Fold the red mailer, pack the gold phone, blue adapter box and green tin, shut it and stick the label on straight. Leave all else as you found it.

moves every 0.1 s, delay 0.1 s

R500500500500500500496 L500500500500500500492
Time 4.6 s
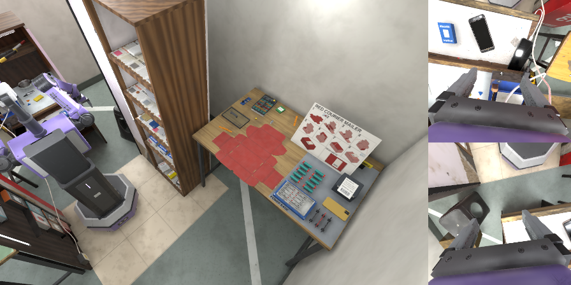C554 R244837571500600500428500430094e255721514 L139805547500600500429500430094e169743469

R487499502500499500500 L504506488
R466497505500498500497e494504506 L511516470500500500493
R448495507500497500500e493506511 L516525454
R441494507500496500496e492507515 L519528447500500500492
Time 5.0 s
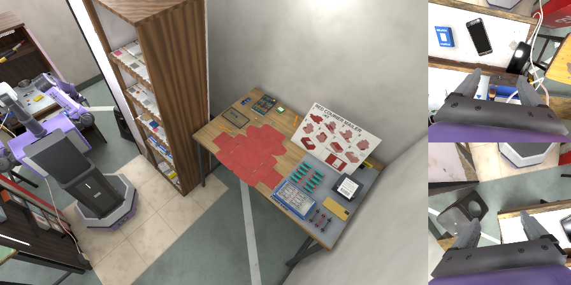C554 R236837572500600500430500429087e254722515 L142809541500600500429500430079e170739465

R440494508500496500500e489509516 L519529446
R440494509500496500497e488511519 L520529446499500500493
R439495509500496501500e486514519 L520529446
R439495509500496501496e486516521 L520529446499500499493
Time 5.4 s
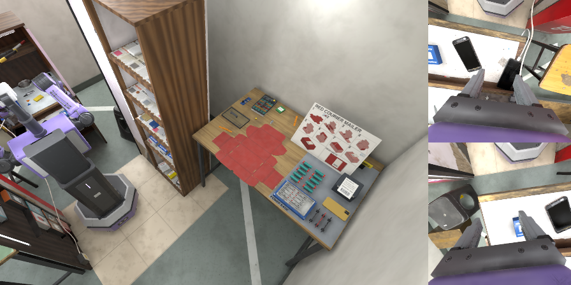C554 R215835575501600500433500426080e250725520 L148819521499600500429500430064e173727452

R441496509500496501500e482519519 L519529447
R443497508500496501500e480522518 L518528449
R456509507e483522519 L514521462
R476526503e487521519 L509511479
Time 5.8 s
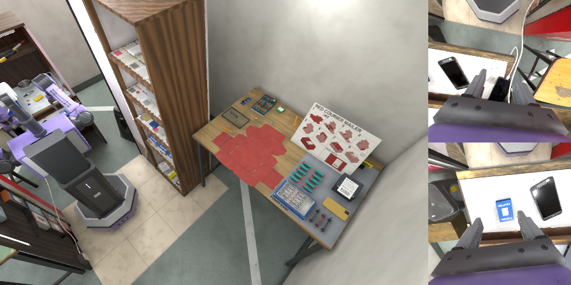C554 R191834578500600500437500422076e242734529 L156830501500600500429500430057e176721440

R493531502e491515514 L503503493500500500500
R500522501e495509507
R500509500e498503502 L500500500
R500502499
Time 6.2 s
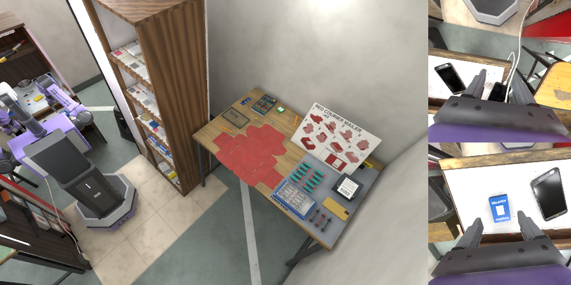C554 R190842579500600499437500422076e240738533 L156831499500600500429500430057e176720439

hold
hold
R501502501
R500514499
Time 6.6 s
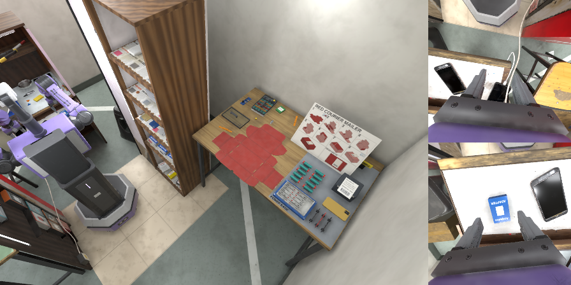C554 R189843579500600500437500422076e240738533 L156831499500600500429500430057e176720439

R500527498500499499500
R500532498
R500528499
R500524499
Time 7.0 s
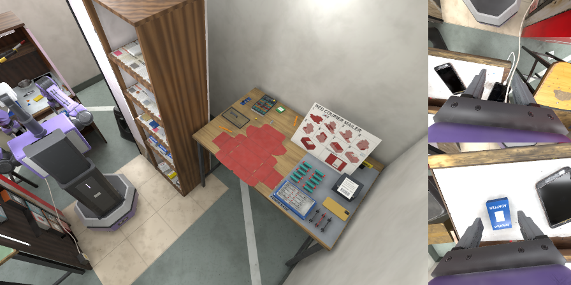C554 R189851578501600500438500422076e237742535 L156831499500600500429500430057e176720440

R500521499501500500497
R500514500
R500507500500500500497
R500502500
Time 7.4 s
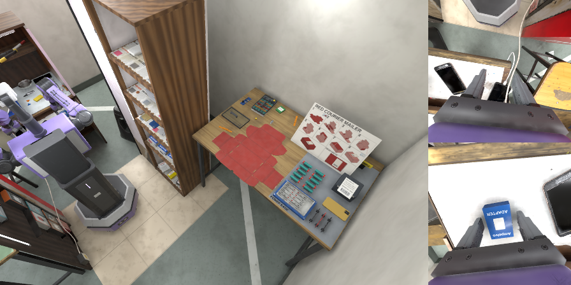C554 R189858578501600500438501422069e235746536 L156831499500600500429500430057e176720440

R500501500500500500497
R500500500
R500500500500500500497
hold
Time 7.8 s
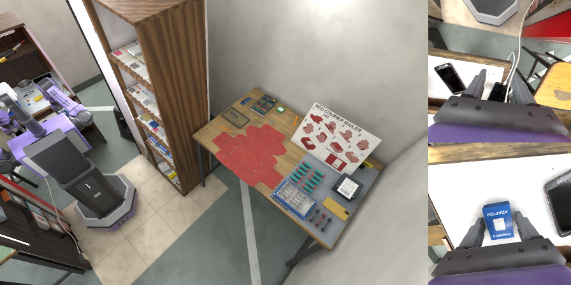C554 R189859578501600500438501422063e235747536 L156831499500600500429500430057e176720440

R500500500500500500497
hold
R500500500500500500497
hold
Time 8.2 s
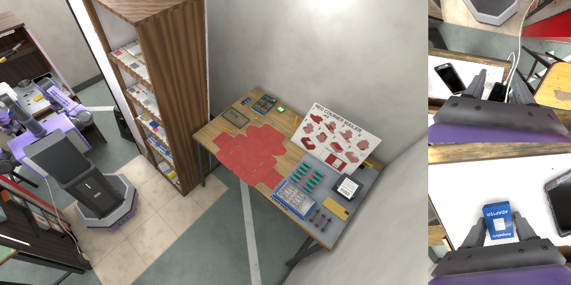C554 R189859578501600500438501422057e235747536 L156831499500600500429500430057e176720440

R500500500500500500497
hold
R500499500500500500497
hold
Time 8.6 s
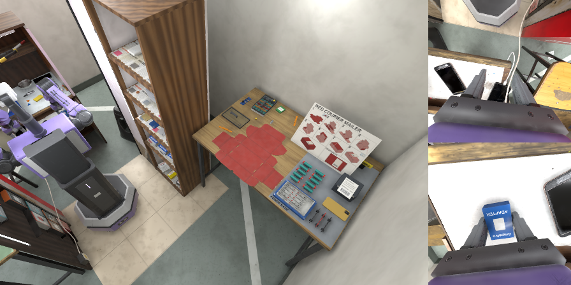C554 R189859578501600500438501422051e235747537 L156831499500600500429500430057e176720440

R500499500500500500497
hold
R500500499500500500497
hold
R500499500
R500493500
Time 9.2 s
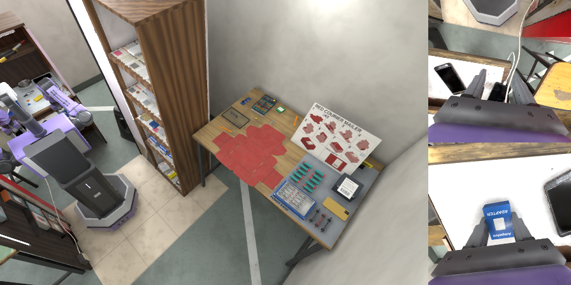C554 R189858578501600500438501422049e235747536 L156831499500600500429500430057e176720440

R500485500
R500472500
R501462499
R504459494500501500500
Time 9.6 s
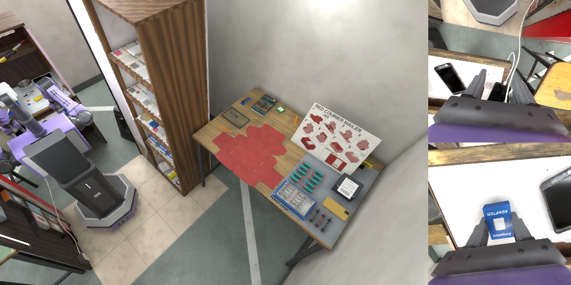C554 R189854578501600500438500422049e236744535 L156831499500600500429500430057e176720440

R509462486500502500500
R516470473500504500500e520470478
R522477461500504500500e525469475
R527482453500505500500e527470472
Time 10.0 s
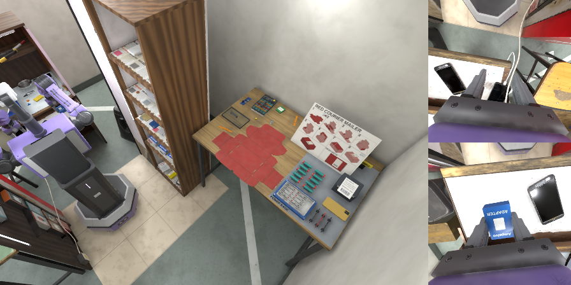C554 R192840574500600500436501423049e242734529 L156831499500600500429500430057e176720440

R528484451499505500500e531472474
R529485451499506500500e531474473
R527486454499506499500e531478476
R519490469e522486484
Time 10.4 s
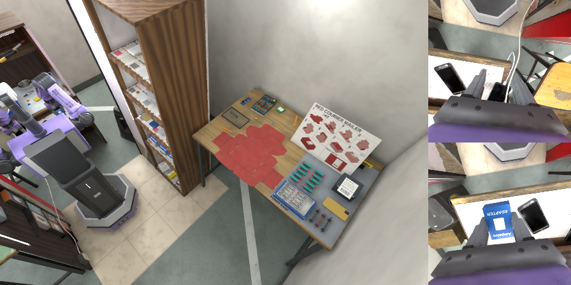C554 R202834556500600500431500427049e253723519 L156831499500600500429500430057e176720440

R509495485
hold
R500501500
hold
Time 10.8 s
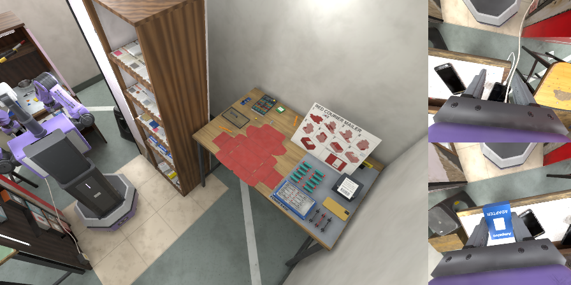C554 R207831548501600500429501430049e258720515 L156831499500600500429500430057e176720440

hold
R500497500 L500497500
R500492500e501492500 L500492500e500492500
R500485500e500484500 L500485500e500485501
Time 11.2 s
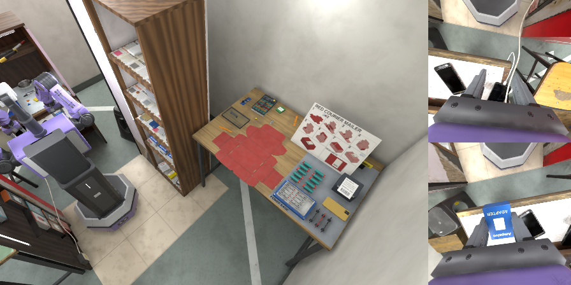C554 R207831548501600500429501430049e259719515 L156831499500600500429500430057e176720439

R500479500e500477500 L500479500e500478501
R500474499e501475499 L501474500e500476500
R500470500e503474498 L500470500e501474497
R500470500e504473498 L500470500e501474497
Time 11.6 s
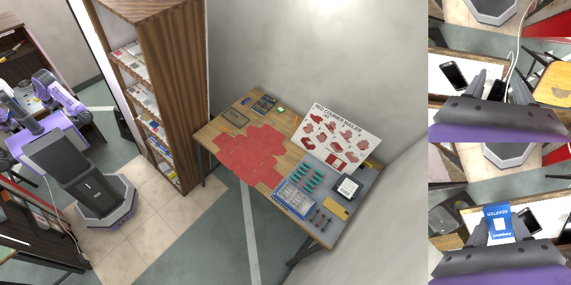C554 R207824548501600500429501430049e259713515 L156824499500600500429500430057e176714439

R500472500e502474499 L500473499e501475499
R500475500e501475500 L500475500e500475500
R500477500e500475500 L500477500e500476501
R500476500e500476500 L500476500e500476501
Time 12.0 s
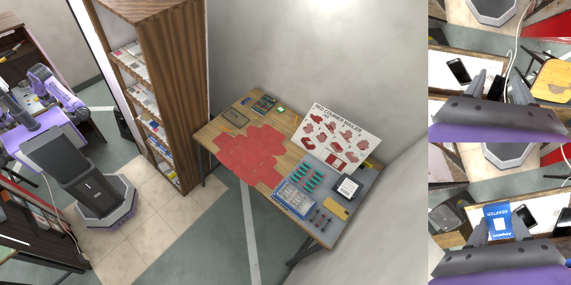C554 R207814548501600500429500430049e260704514 L156814499500600500429500430057e177704439

R500477500e500476500 L500477500e499476501
R500476500e500475499 L500476500e500476500
R500476500e501475499 L500475500e500476500
R500476500e500476500 L500476500e500476500
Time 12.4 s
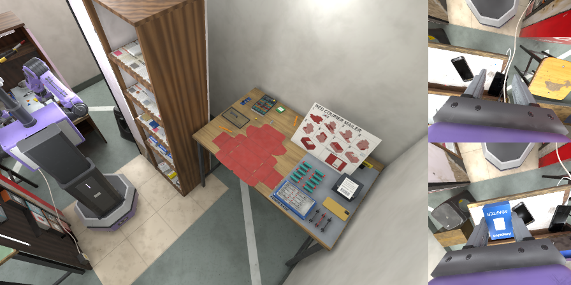C554 R206804548501600500429500430049e259693514 L156804499500600500429500430057e177693439

R500476500e500476500 L500477500e499476501
R500476500e501475500 L500476500e499476500
R500476500e500475500 L500476500e500476501
R500476500e501475500 L500475500e500475500
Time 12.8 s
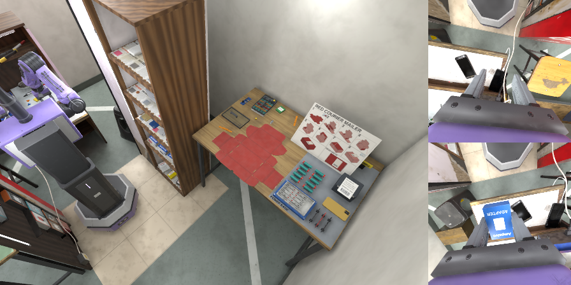C554 R206795549501600500429500430049e259684514 L156795499500600500429500430057e177684439

R501475499e501475499 L500475500e500475500
R501475500e501475499 L500476499e500476500
R500478500e499476500 L501479499e499477502
R500484500e496479502 L501484500e498479504
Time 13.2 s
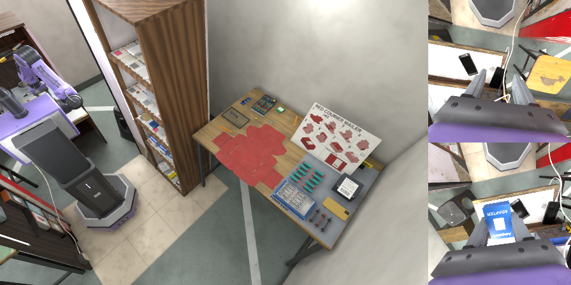C554 R207787548501600500429500430049e259677514 L156787499500600500429500430057e177678439

R500491500e497487502 L500491500e498487504
hold
hold
hold
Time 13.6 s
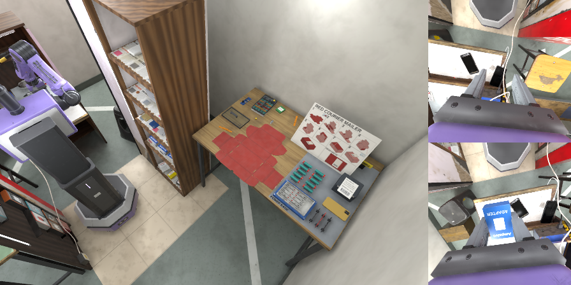C554 R207783548501600500429500430049e258672515 L156783499500600500429500430057e176672440

hold
hold
B497500502
B492500504
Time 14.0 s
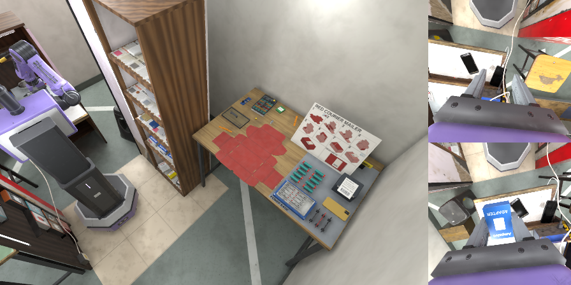C554 R207783548501600500429500430049e258672515 L156783499500600500429500430057e176672440

B486500507
B481500510
B475500513
B470500516
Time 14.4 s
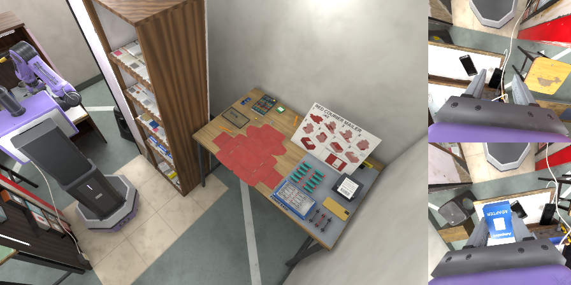C554 R208783544501600500430500428049e261672511 L159783494500600500430500429057e180672435

B465499518
B461499521
R500499499 B456499522
B452499523
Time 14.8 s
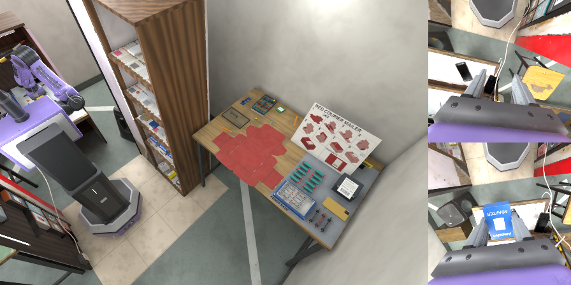C554 R215783529501600500435500424049e270672498 L168783476500600500434500425057e195672416

B447499526
B444499528
R501499499 B440498530
L501499499 B437498533
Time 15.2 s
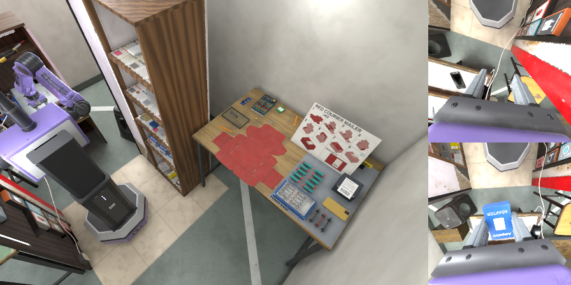C554 R223783513501600500440500420049e280672487 L181783457500600500439500420057e210672401

B434498533
B431498533
B429498535
B427497537
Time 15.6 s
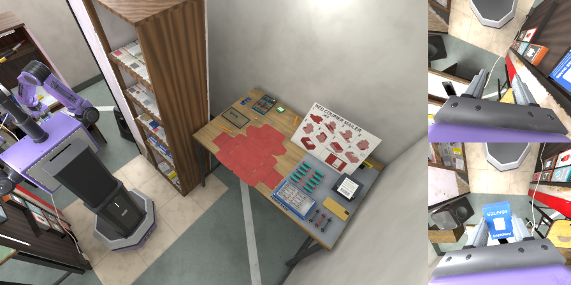C554 R238783490501600500448501415049e296672470 L201783430500600500448500415057e235672377

B426497538
B425497537
B424497536
B424497537
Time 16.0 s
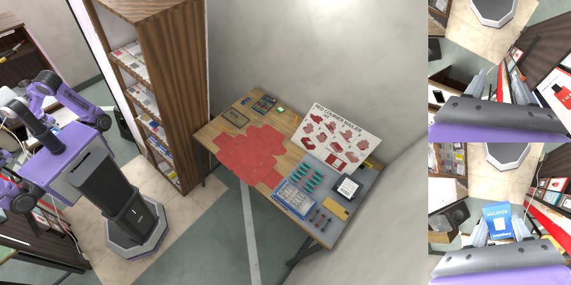C554 R259783464501600500459501409049e323672449 L230783399500600500459500409057e275672349

B424497537
B425497537
B426497536
B427497535
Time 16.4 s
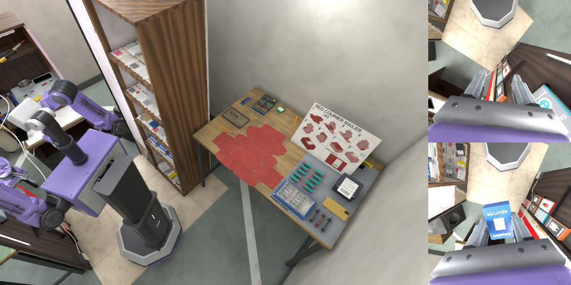C554 R279783445501600500469501405049e340672439 L256783378500600500468500405057e301672334

B429497535
B431498534
B434498532
B436498531
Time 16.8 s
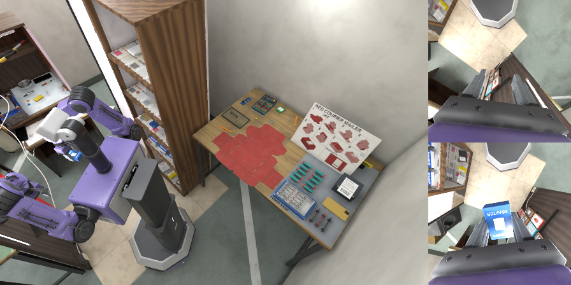C554 R301783427501600500479501402049e363672427 L287783358500600500479500402057e336672319

B440498531
B443498528
B447498526
B451498523
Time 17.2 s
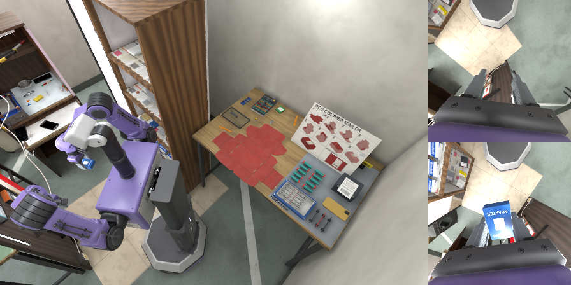C554 R322783413501600501488501401049e384672419 L314783343500600500488500401057e367672309

B456499521
B460499518
R499501501 B465499517
L499501501 B470499515
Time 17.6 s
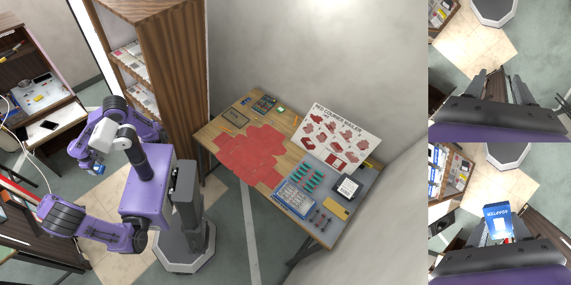C554 R339783405501600501495501400049e400672415 L335783334500600500494500400057e390672304

B475499511
B480499508
R499500501 B485500505
B491500503
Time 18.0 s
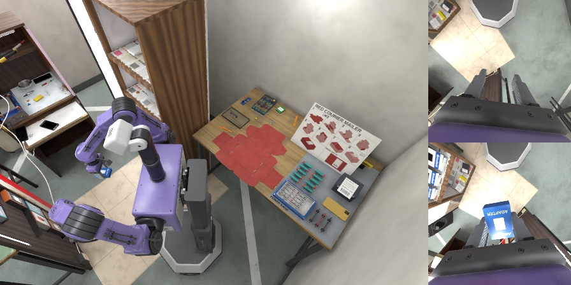C554 R349783400501600501499501400049e410672413 L349783330500600500499500400057e405672301

hold
L498500500 B496500498
B491500489
B483500477
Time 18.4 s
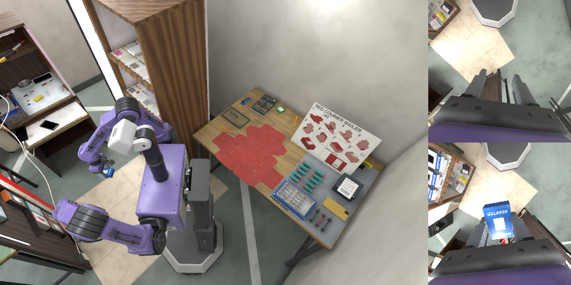C554 R351783400501600500499500400049e412672413 L350783330500600500498500400057e406672302

R504498501 L504498501 B476500465
B469501454
B464502443
L501500501 B458502436
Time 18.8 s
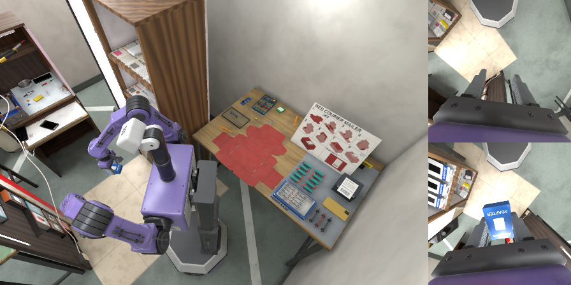C554 R364783408501600501491501400049e425672416 L357783338500600500490500400057e411672305

R501500501 L500500501 B454503431
B449504424
R503499500500501501500 B446505419
B444505418
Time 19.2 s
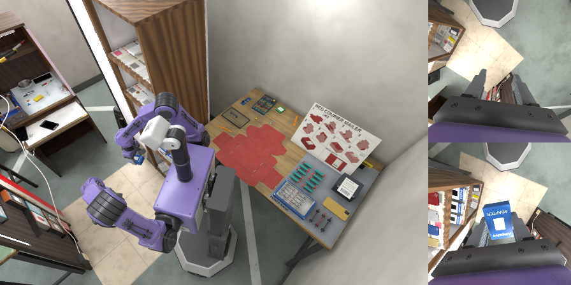C554 R398783426501600500469500405049e465672419 L376783359500600500468500405057e422672316

B442505417
R499499499 B441505417
B442505417
B443505419
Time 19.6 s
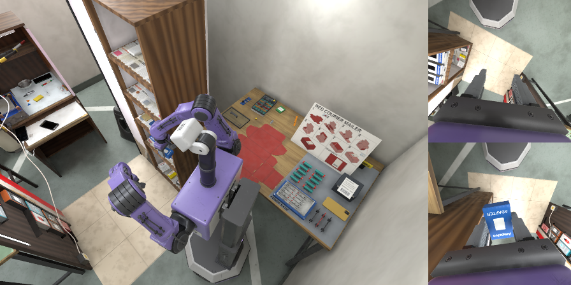C554 R435783434500600500448500414049e494672414 L399783374500600500449500414057e433672321

B445505423
B448505428
B452504434
R498500499 B456504442
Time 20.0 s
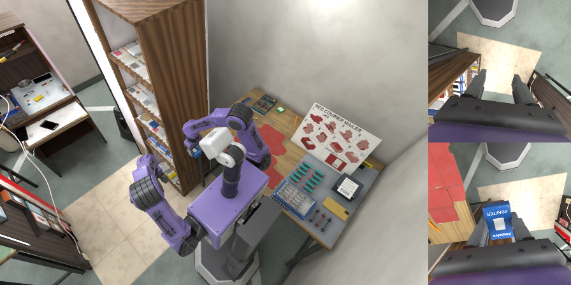C554 R480783434500600500428500431049e535672397 L430783385500600500428500431057e450672325

B461503448
B467503456
B473502465
L498501500 B480502475
